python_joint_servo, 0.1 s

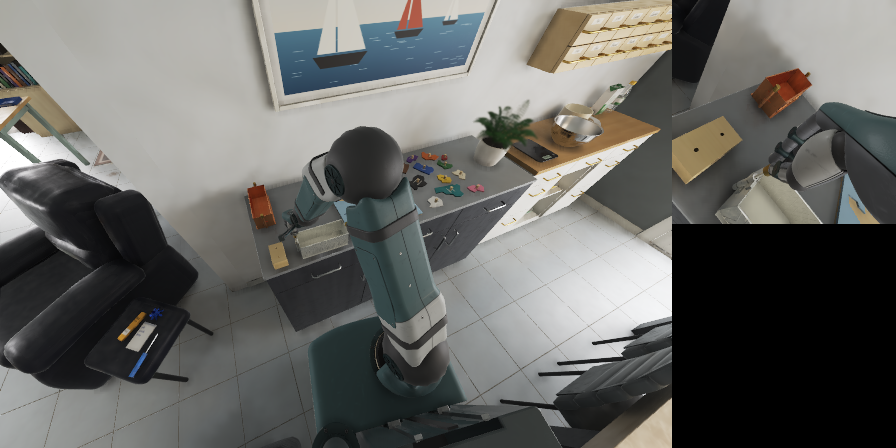R joints -22 28 122 -7 0, 533 210 133, 0 0 -100, 93 38 0, 0, tips 15 42 123, 21 51 125, 4 51 125. Torso joints 804. Base. Head -12 52. Camera 13 157 810, 61 -13 -78, -21 -98 0
arm.servo_j([-0.388, 0.493, 2.123, -0.119, 0.003])
arm.gripper.move(0.000)
arm.move_thumb(0.015, 0.042, 0.123)
arm.move_index(0.021, 0.051, 0.125)
arm.move_middle(0.004, 0.051, 0.125)
torso.move(0.804)
base.move(0.000, 0.000, 0.000)
head.move(-0.207, 0.900)

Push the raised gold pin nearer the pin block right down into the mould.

arm.servo_j([-0.389, 0.533, 2.121, -0.158, 0.004])
arm.move_thumb(0.016, 0.045, 0.122)
arm.move_index(0.021, 0.048, 0.124)
arm.move_middle(0.004, 0.050, 0.124)
